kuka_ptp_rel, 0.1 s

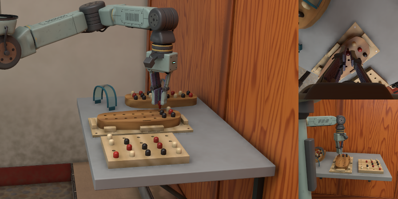R joints -34 105 86 96 75 92 69, 728 -143 77, 0 0 -100, 74 -67 0, 11. Torso joints 585. Camera 483 -1427 465, 15 95 -29, 99 -15 3

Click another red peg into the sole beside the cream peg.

PTP_REL {A1 -0.02, A2 -0.14, A3 0.14, A4 0.10, A5 0.15, A6 -0.15, A7 -0.04}
GRIP(0.0)
